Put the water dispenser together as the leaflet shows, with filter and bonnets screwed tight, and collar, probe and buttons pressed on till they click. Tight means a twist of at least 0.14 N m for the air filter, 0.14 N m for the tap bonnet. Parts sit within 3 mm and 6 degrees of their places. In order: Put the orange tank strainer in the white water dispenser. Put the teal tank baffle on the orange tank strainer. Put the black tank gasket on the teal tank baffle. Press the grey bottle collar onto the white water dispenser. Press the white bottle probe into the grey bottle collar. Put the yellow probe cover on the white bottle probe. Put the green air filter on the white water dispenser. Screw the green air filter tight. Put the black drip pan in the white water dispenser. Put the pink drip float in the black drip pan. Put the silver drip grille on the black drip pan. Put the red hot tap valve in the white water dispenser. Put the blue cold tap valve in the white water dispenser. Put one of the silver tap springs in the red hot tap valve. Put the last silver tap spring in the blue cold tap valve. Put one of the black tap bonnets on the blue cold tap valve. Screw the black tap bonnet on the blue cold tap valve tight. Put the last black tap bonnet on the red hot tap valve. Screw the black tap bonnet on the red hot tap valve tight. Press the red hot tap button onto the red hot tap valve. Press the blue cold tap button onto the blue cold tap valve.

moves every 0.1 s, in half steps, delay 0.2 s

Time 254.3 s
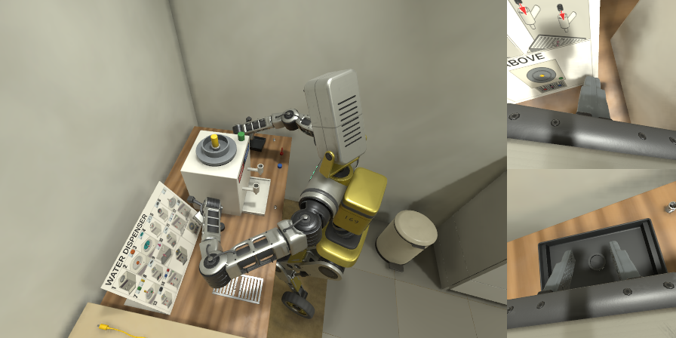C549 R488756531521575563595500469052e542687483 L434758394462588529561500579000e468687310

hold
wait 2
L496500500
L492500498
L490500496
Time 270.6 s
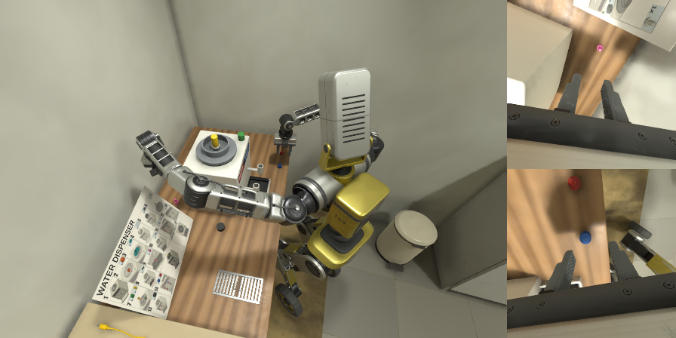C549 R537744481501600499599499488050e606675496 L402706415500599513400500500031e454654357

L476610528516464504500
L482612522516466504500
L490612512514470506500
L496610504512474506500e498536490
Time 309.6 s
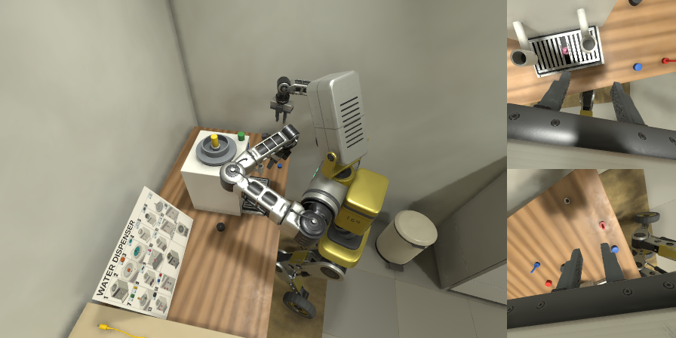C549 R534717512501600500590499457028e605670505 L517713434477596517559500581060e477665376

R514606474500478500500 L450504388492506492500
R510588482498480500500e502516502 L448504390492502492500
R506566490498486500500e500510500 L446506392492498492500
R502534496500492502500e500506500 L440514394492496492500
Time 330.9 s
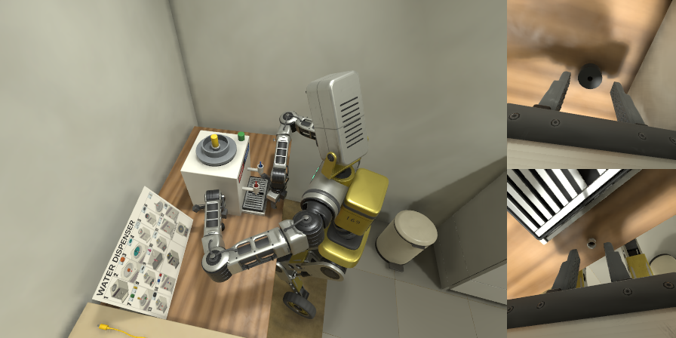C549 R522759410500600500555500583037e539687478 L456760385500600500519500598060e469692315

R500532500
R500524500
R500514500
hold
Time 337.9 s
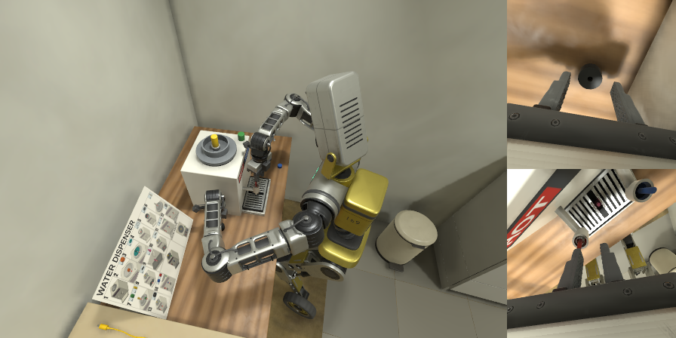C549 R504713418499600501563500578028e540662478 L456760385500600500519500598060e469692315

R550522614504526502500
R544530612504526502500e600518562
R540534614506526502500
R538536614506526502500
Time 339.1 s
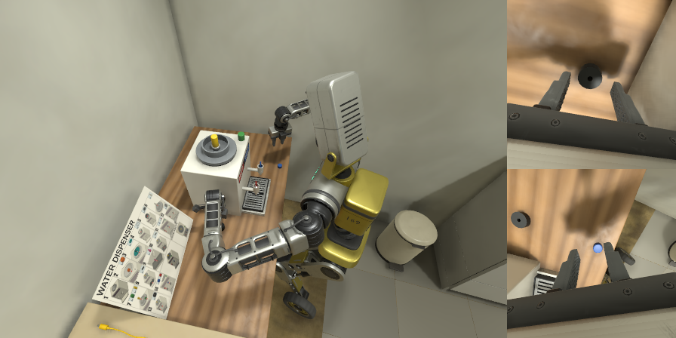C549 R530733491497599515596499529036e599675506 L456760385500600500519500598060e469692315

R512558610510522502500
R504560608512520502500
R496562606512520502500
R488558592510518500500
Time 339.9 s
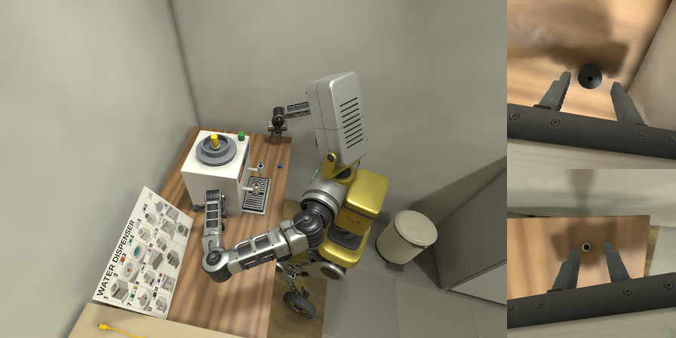C549 R531758534501596529600499500036e598682505 L456760385500600500519500598060e469692315

hold
hold
hold
R496514500
R492530500
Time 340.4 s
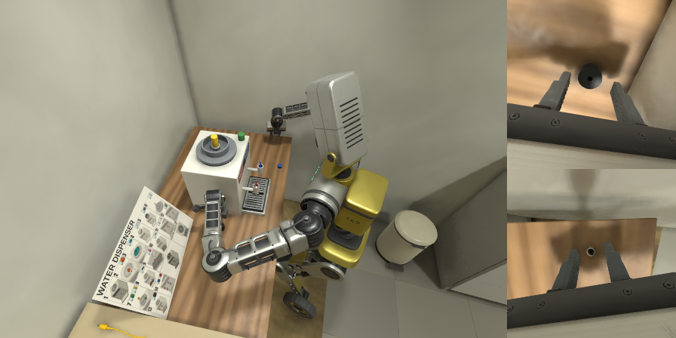C549 R530759535501596529600499500036e596683505 L456760385500600500519500598060e469692315

R494534500
R498526500
R502514498
hold
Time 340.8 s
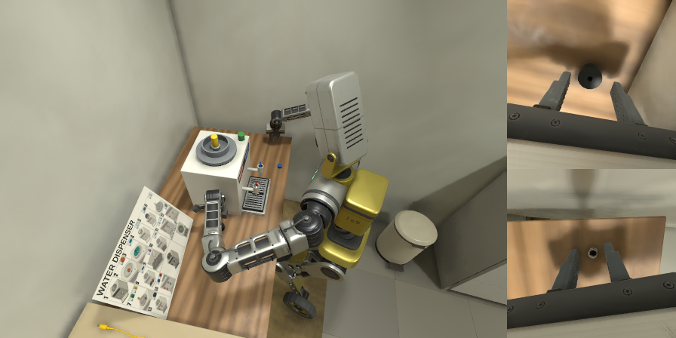C549 R528764535500596529600500500036e594685505 L456760385500600500519500598060e469692315

R500500500
R500500502500500500464
hold
hold
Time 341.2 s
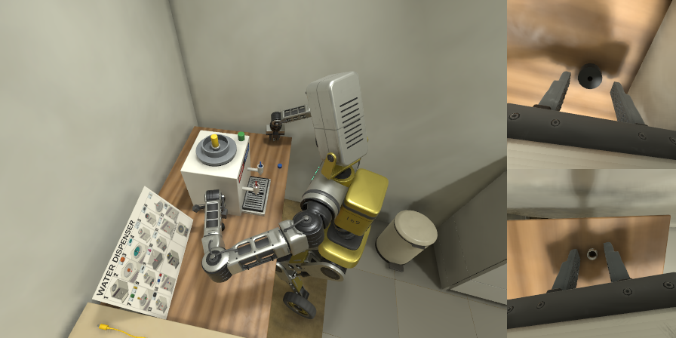C549 R529766535500596529600500500036e594686505 L456760385500600500519500598060e469692315

hold
hold
hold
R500484498
R498466494502498500500e508480502
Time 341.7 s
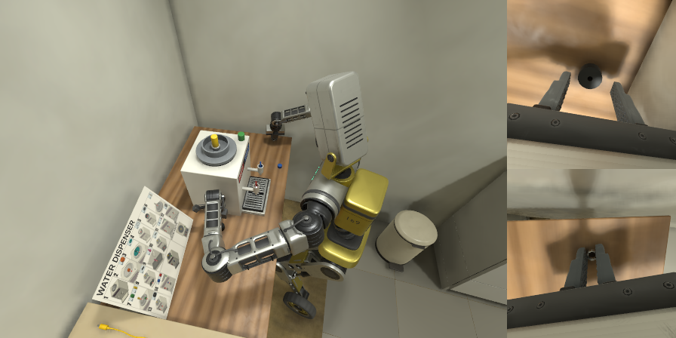C549 R529766535500596529600499500014e594686505 L456760385500600500519500598060e469692315

R492444472500490500500
R484428446500480500500
R478422426500472500500
R476426416500470500500
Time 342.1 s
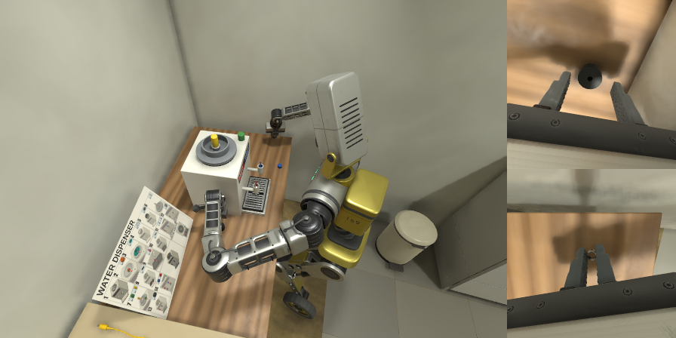C549 R527756531498595530600500506014e596682505 L456760385500600500519500598060e469692315

R474434410498470500500
R472438406498470498500
R472440402500470498500
R472442402500470500500
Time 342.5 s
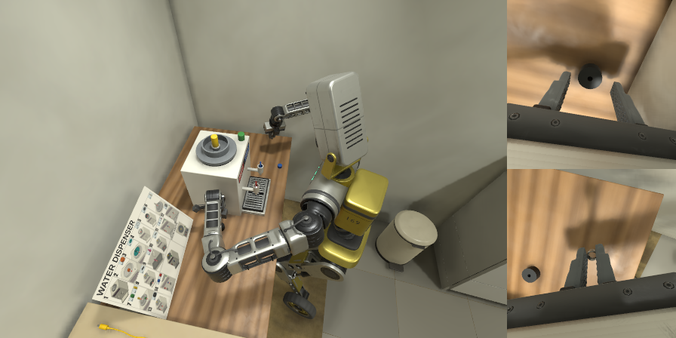C549 R522740512491595529596500528014e598678506 L456760385500600500519500598060e469692315

R472444400498470500500e458474496
R470446400498470500500e452466494
R472450398500470498500e444472492
R472452398500470498500e438474488
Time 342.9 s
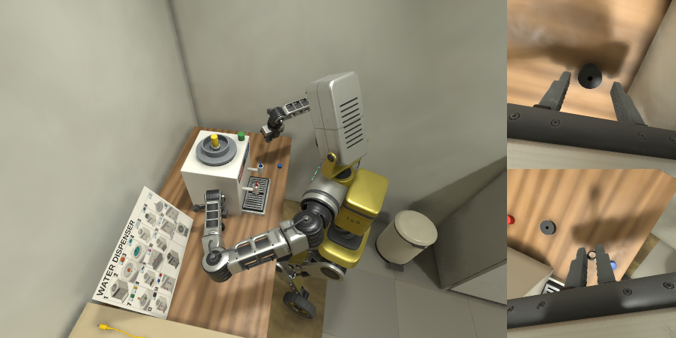C549 R516727490485595526587500550014e591673505 L456759385500600500519500598060e469692315

R470454396498470500500e434472482
R470458394498470500500e430470476
R470464392500468500500
R470470394500470500500
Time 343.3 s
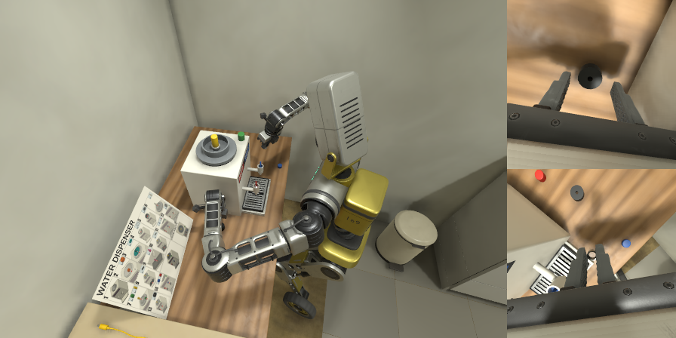C549 R510717467480596522573500568014e577666502 L456760385500600500519500598060e469692315

R476486412498476500500
R482500436498482500500
R490504466
hold
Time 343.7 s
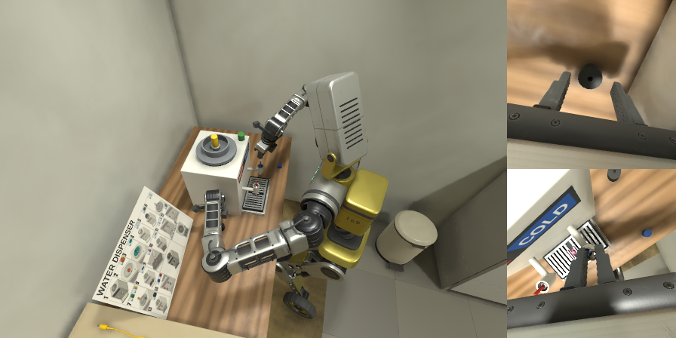C549 R504712446477596517558499582014e561661495 L456760384500600500519500598060e469692315

R500500500
hold
R500502500500498500500
R502502502502498502500
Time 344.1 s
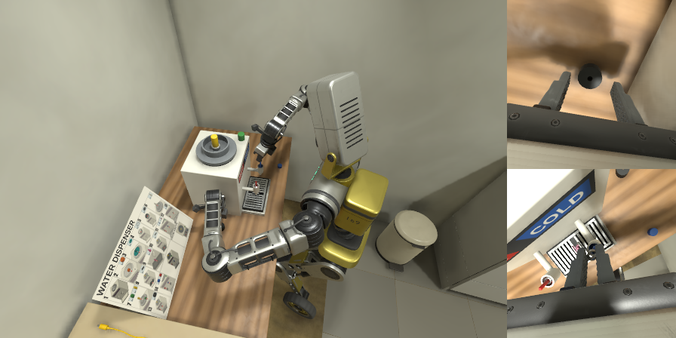C549 R503712443476596516556500583014e558661493 L456760385500600500519500598060e469692315

R502504502502500504500
R502506502502500504500
R500510500
R500512500
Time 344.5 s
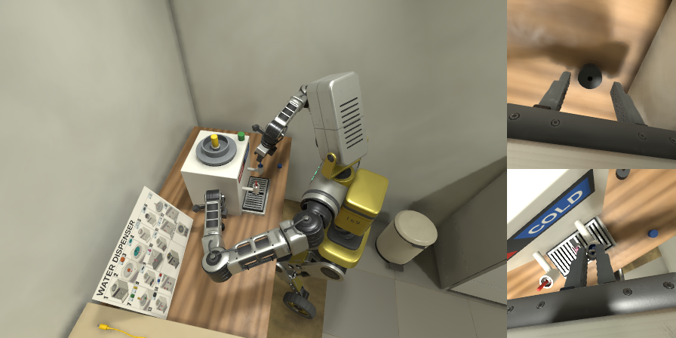C549 R503713443474595517555500583014e558662493 L456760385500600500519500598060e469692315

R500512500
R500510500
R500510500
R500512500
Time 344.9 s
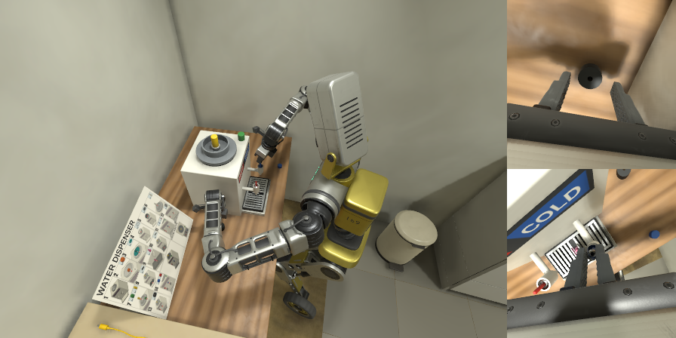C549 R503715443474595518555500583014e558663493 L456760385500600500519500598060e469692315

R500512500
R500512500
R500510500
R500510500
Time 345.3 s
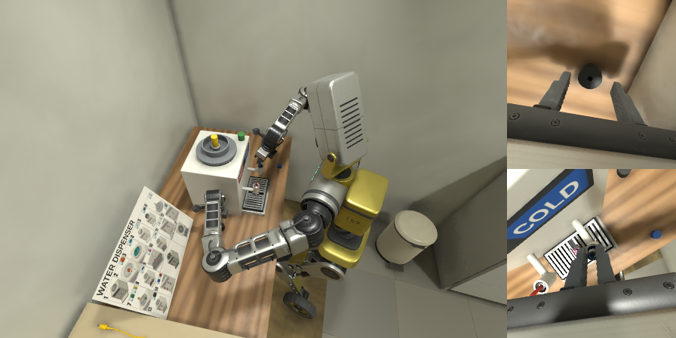C549 R503718443474595518555500583014e558664494 L456760385500600500519500598060e469692315

R500512500
R500512500
R500512500
R500510500
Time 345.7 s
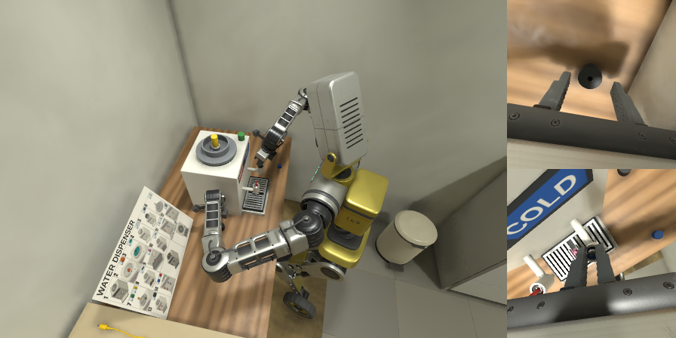C549 R503720443474595518555500583014e558665494 L456760385500600500519500598060e469692315

R500510500
R500512500
R502512500
R502510500
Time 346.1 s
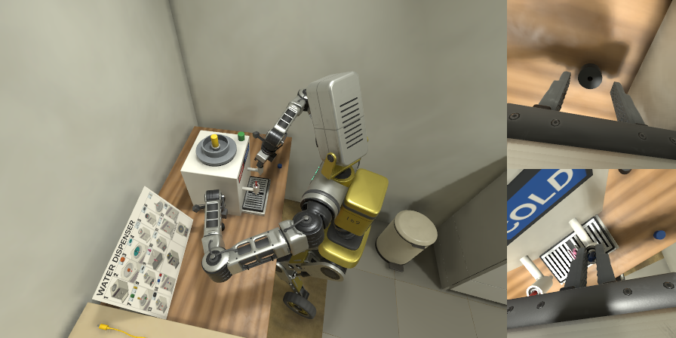C549 R503723443474595518555500583014e558667494 L456760385500600500519500598060e469692315

R500500500500500500500
hold
hold
hold
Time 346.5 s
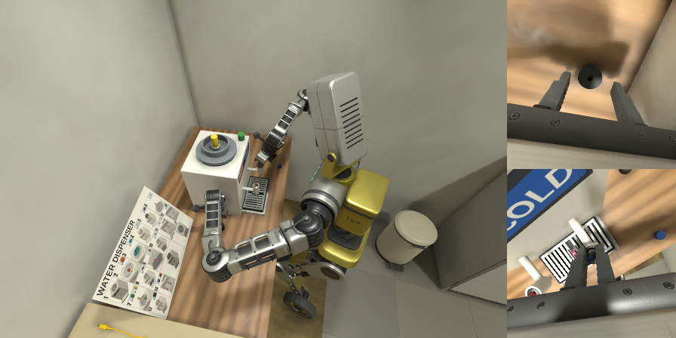C549 R503723443473595518555500583014e557667494 L456760385500600500519500598060e469692315

hold
hold
R500500500500500500514
R500500500500500498513
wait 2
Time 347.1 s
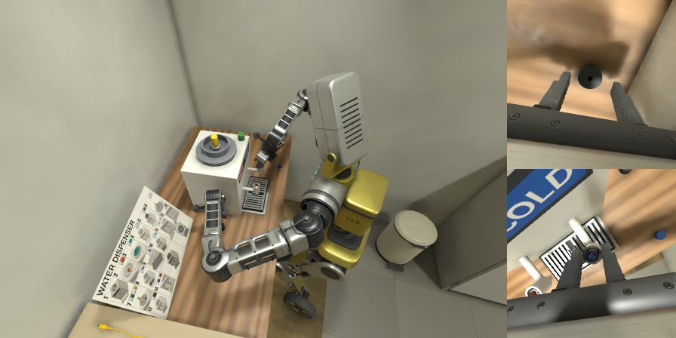C549 R503723443473595518555500583027e557667494 L456760385500600500519500598060e469692315

hold
R500490500
R502472500
R506442510496508494500
R516414526488518484533
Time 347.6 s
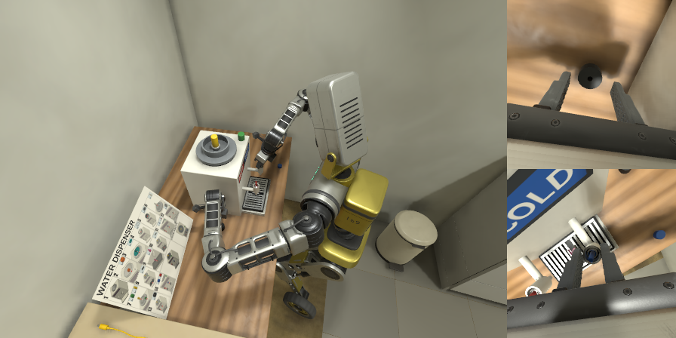C549 R503722443474595518555499583027e557667494 L456760385500600500519500598060e469692315

R524422554482522478500
R526456586480522478500
R520500604482520480500
R510536604484518482500
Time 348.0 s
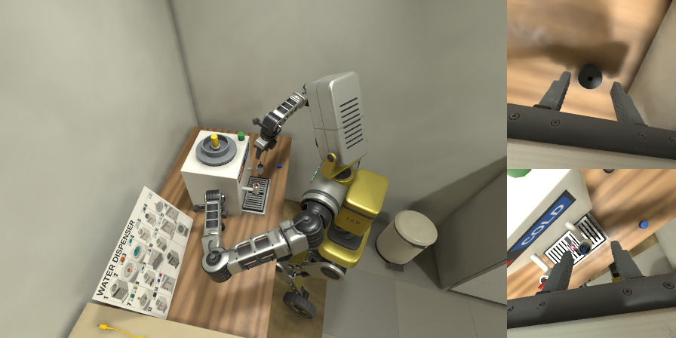C549 R507707450485598512564500577060e563661496 L456760384500600500519500598060e469692315

R496562596486514484500
R486578588488512488500
R476588576492508492500
R466594564496504496500e480532496
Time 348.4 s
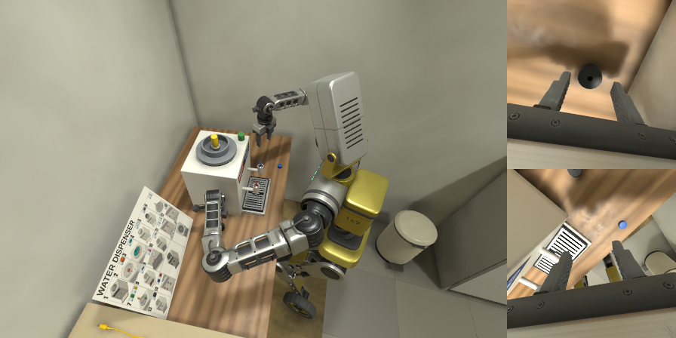C549 R509713472500600500574500568060e574668501 L456760385500600500519500598060e469692315

R454598552500500500500
R446598544502496502500
R438600532504494504500
R432600522506492506500
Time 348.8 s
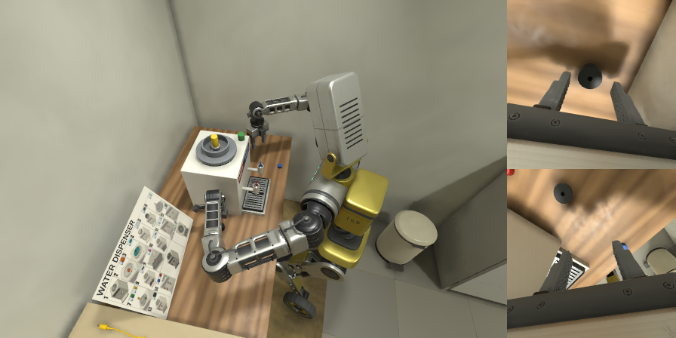C549 R502733487505600495576500565060e570676501 L456760385500600500519500598060e469692315

R436588512508490506500
R446568504508492506500
R462540498504494506500
R482516498
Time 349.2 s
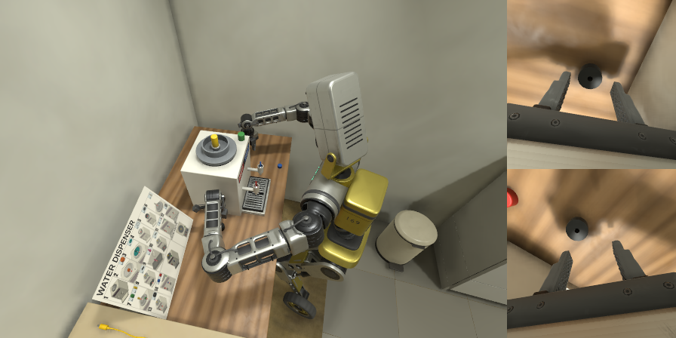C549 R488754493503600498572499569060e558686494 L456760385500600500519500598060e469692315

R494502498502500502500
R498500498
hold
R496510498
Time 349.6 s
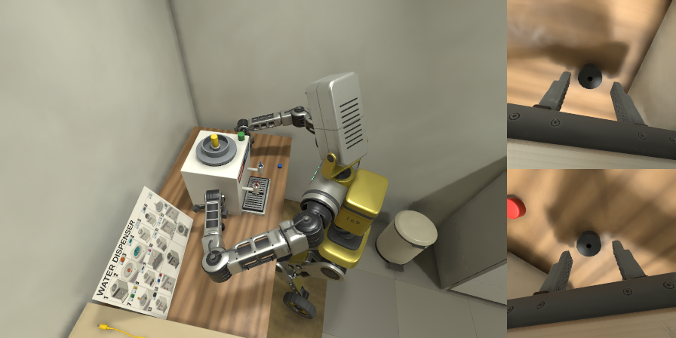C549 R484760493501600500571500570060e554689491 L456760385500600500519500598060e469692315

R494524498
R494532498500498500500
R496530500
R498520500
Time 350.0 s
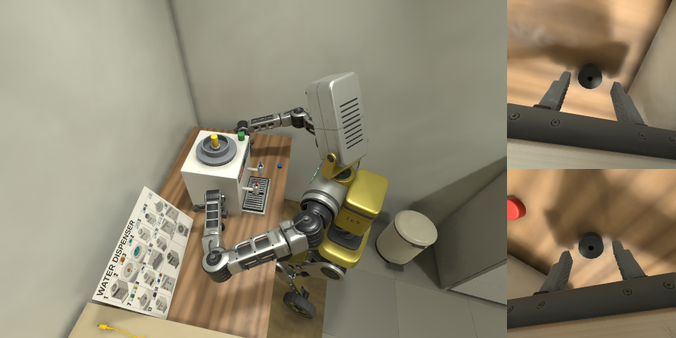C549 R483762492500600500571500570060e553690490 L456760385500600500519500598060e469692315

R500508500
hold
R500500500500500500460
R500500500500500500460
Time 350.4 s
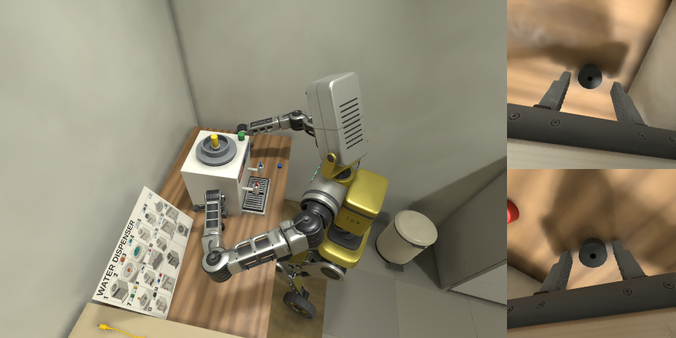C549 R482767492500600500570500571060e552693489 L456760385500600500519500598060e469692315

R500500500500500500460
R500498500500500500490
R500498500500500500490
R500500500500500500490
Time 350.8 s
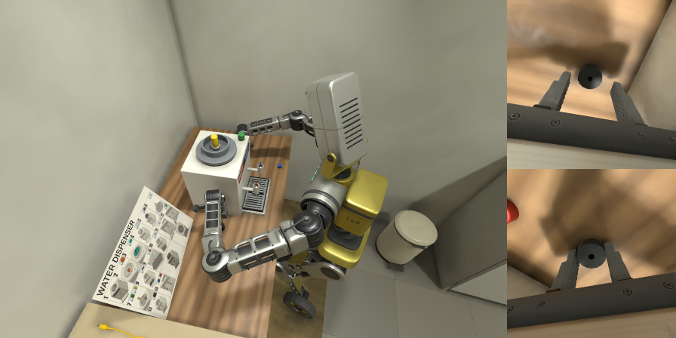C549 R483767492500600500570500571038e552693489 L456760385500600500519500598060e469692315

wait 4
R500484502
R504464502500498500500
R518438498500482500500
R532416494498464498500
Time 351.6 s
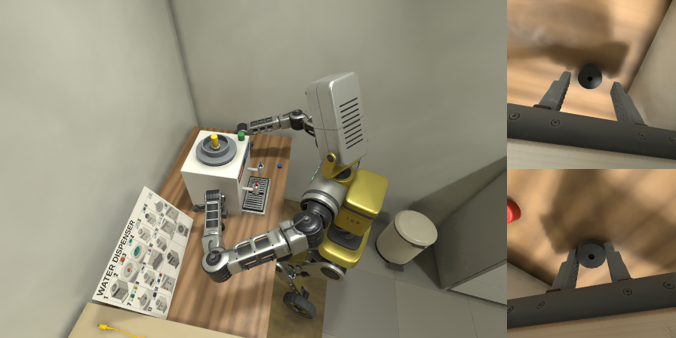C549 R483764492500600500570500571038e552692489 L456760385500600500519500598060e469692315

R540402492496454498500
R546396490496448496500
R548394486498448496500
R546394478500450496500
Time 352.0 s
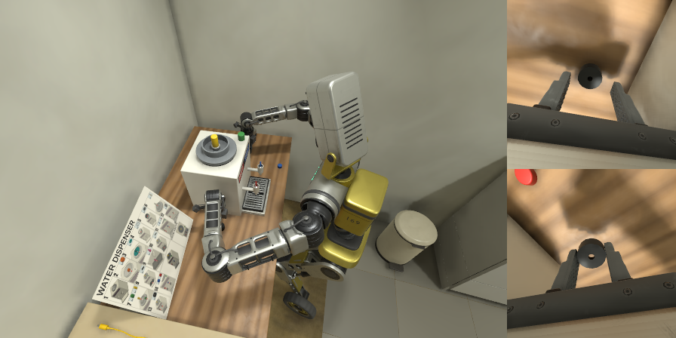C549 R490745491501600499548500588038e560683496 L456760385500600500519500598060e469692315

R546398468500454496500
R544402458498456498500e528452508
R538412440498458498500
R534426420500460498500
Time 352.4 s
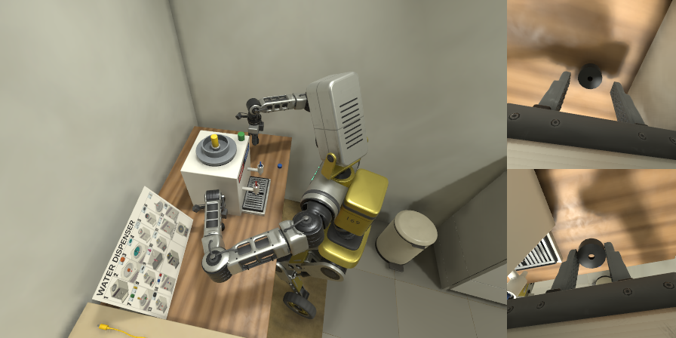C549 R500723485503600500513500599038e568673500 L456760385500600500519500598060e469692315

R522452402500462500500
R512476390498464502500
R500500386498468502500
R492518390498470502500
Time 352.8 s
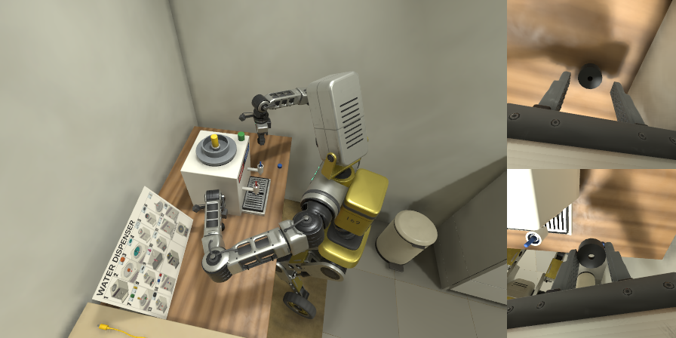C549 R506709467502600501483499599038e569666500 L456760385500600500519500598060e469692315

R490526408498476502500
R492522434498484502500e462504478
R496512466e482498488
R498504490
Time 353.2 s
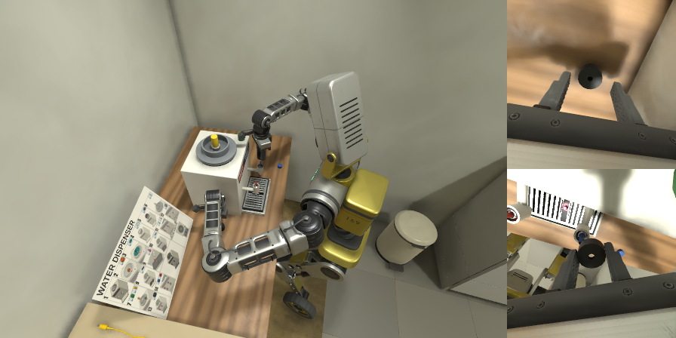C549 R505712445501600501464500593038e558666494 L456760384500600500519500598060e469692315

hold
R500500500500498500500
hold
R500500500500500500500
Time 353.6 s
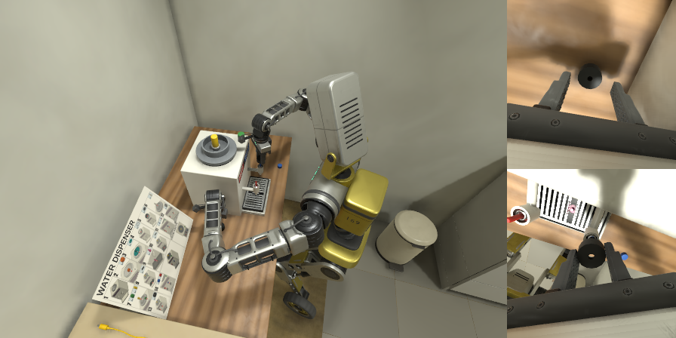C549 R505713443500600500462500592038e556666493 L456760385500600500519500598060e469692315

hold
R500504500
R500508500
R500510500
R500512500
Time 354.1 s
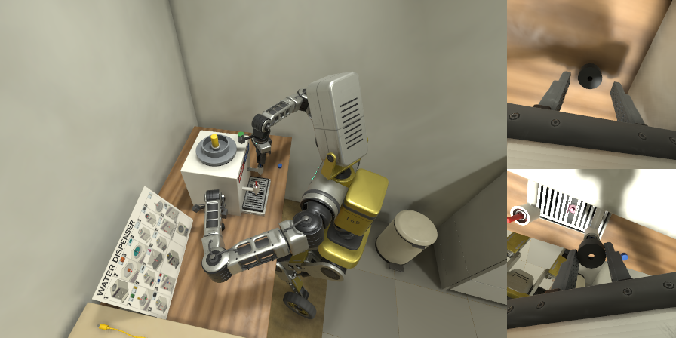C549 R504714442500600500462500592038e556666493 L456760385500600500519500598060e469692315

R500512500
R500510500
R500510500
R500512500
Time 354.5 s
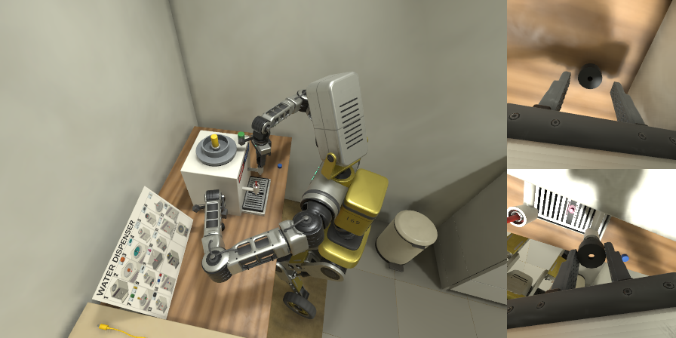C549 R505716442500600500462500592038e556667493 L456760385500600500519500598060e469692315

R500512500
R500510500
R500510500
R500512500
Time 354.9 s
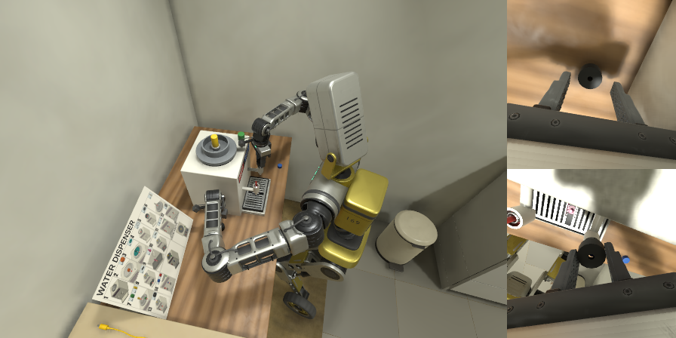C549 R504719442500600500462500592038e556668493 L456760385500600500519500598060e469692315

R500512500
R500512500
R500512500
R500510500
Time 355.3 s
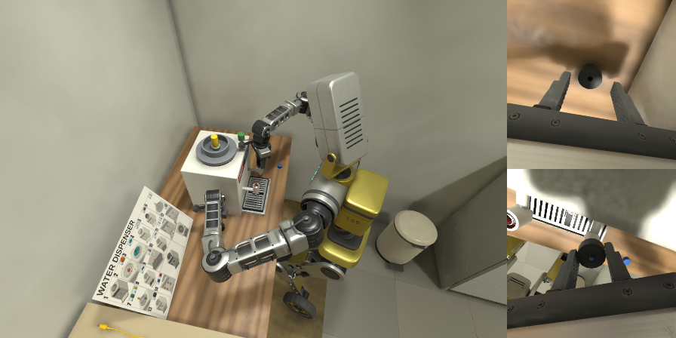C549 R504722442500600500462500592038e556670493 L456760385500600500519500598060e469692315

R500510502
R500510502
R500512500
R500512500
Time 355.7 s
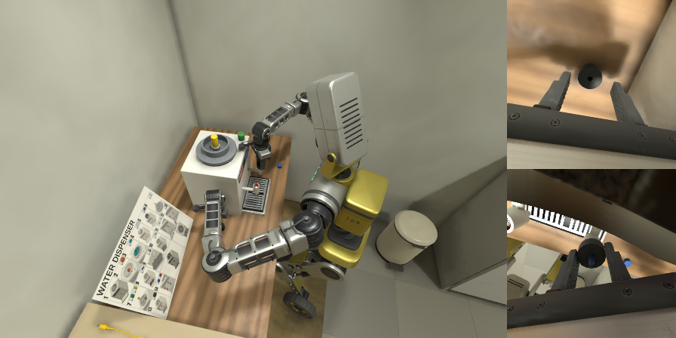C549 R504724443500600500462500592038e556671493 L456760385500600500519500598060e469692315

R500500500
hold
hold
hold
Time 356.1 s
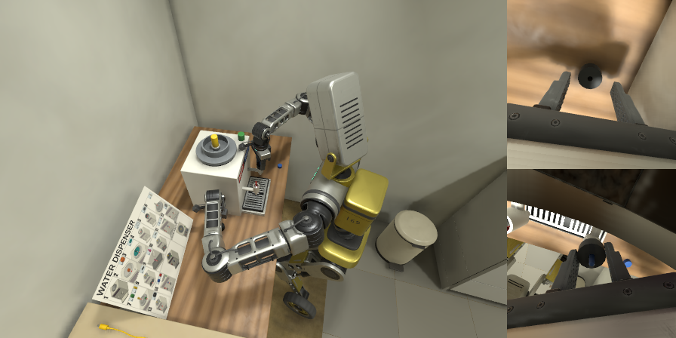C549 R504724442500600500462500592038e556671493 L456760385500600500519500598060e469692315

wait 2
R500500500502542498500
R500500500502586498500
R500500500502600500500
R500500500502600502500
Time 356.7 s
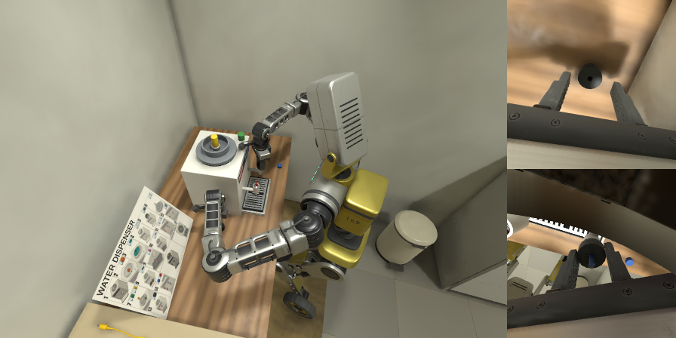C549 R504724442501600500474500597038e555671493 L456760385500600500519500598060e469692315

R500500500502598502500
R500500500502598500500e500486498
R500500500502600500500
R500502500502600500500
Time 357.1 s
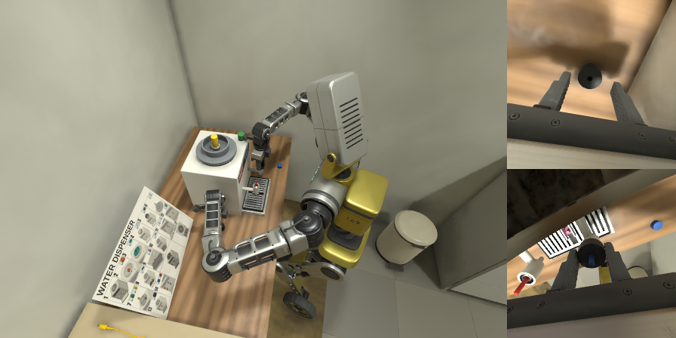C549 R504724442500600500548500588038e556671493 L456760385500600500519500598060e469692315

R498502500502600500500
R498502500502600500500
R498502500502600500500
R498502500500594500514
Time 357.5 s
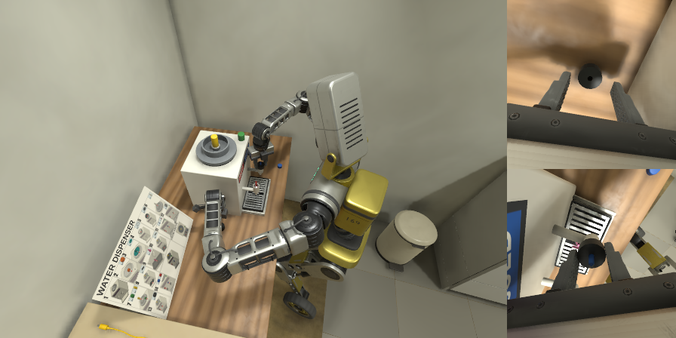C549 R504724443500600501595500531038e556669493 L456759385500600500519500598060e469692315

R498502500498558500509e502492500
R500500500500512500500
R500498502500462500500
R500500500500424500500
